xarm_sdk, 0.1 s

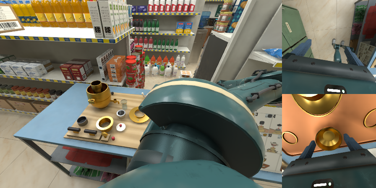R -118 -728 850, 0 1 -100, -95 -31 0, 93. L 452 369 1133, 0 0 -100, 0 -100 0, 110. Base. Head -63 38. Camera 69 -77 1389, 36 -70 -62, -89 -46 0
right.set_servo_cartesian([-118.2, -727.9, 849.8, -179.9, 0.5, -72.1])
right.set_gripper_position(716)
left.set_servo_cartesian([452.1, 369.3, 1133.2, -180.0, 0.0, 0.0])
left.set_gripper_position(850)
base.move(0.0, 0.0, 0.0)
head.move(-62.9, 38.0)

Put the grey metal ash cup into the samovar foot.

right.set_servo_cartesian([-109.2, -721.5, 868.5, -180.0, 0.5, -71.6])
right.set_gripper_position(554)
left.set_servo_cartesian([452.3, 369.6, 1133.1, -180.0, 0.0, 0.0])
base.move(0.1, 0.0, 0.0)
head.move(-62.8, 38.0)
